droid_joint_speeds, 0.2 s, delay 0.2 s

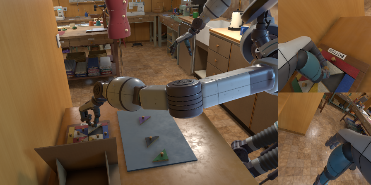R joints 30 142 -34 122 -24 5 154, 559 -546 225, 0 0 -100, 100 0 0, 119, tips 21 -14 152, 30 130 154, 6 130 155. L joints 121 42 -102 74 70 -47 40, 960 271 62, -1 -1 -100, -100 7 1, 3, tips 21 -40 153, 24 -72 155, 9 -55 88. Torso joints 355. Base. Camera 433 1197 738, 24 -87 -44, -97 -25 -4

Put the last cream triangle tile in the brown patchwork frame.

[-0.01, 0.00, 0.00, -0.01, 0.00, 0.00, 0.00, 0.00, 0.000, 0.000, 0.000, 0.000, 0.000, 0.000, 0.000, 0.000, 0.000, -0.02, -0.03, 0.00, -0.03, -0.04, 0.00, 0.06, 1.00, 0.000, 0.000, 0.000, 0.000, 0.000, 0.000, 0.000, 0.000, 0.000, 0.000, 0.000, 0.000, 0.00]
